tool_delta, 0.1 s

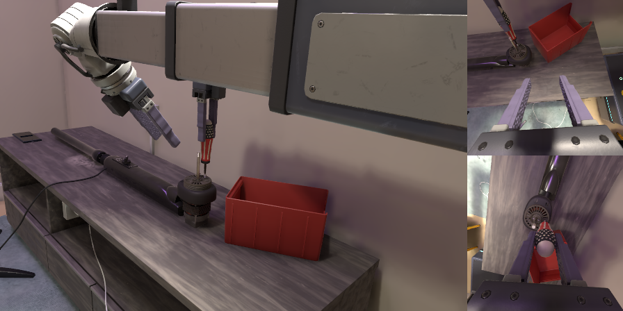R -52 250 903, 0 100 0, 52 0 86, 33. L -121 197 681, 45 78 44, 71 0 -71, 50. Camera 493, 2 32 95, 100 -6 0

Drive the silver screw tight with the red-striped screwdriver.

R500500499500500500469 L501500499
